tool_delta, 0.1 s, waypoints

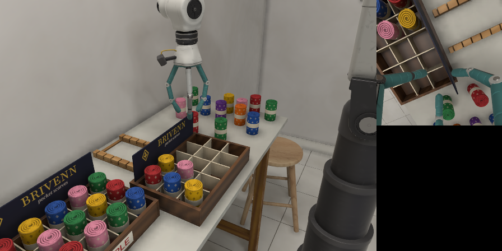R -6 368 810, 0 100 1, -7 -1 100, 54, tips 0 -33 199, 29 17 199, -29 16 200. Base. Camera 531, -1 46 89, 100 2 0

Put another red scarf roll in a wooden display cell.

R493545502500500526499t500500500i501500500m499501500 B500500500
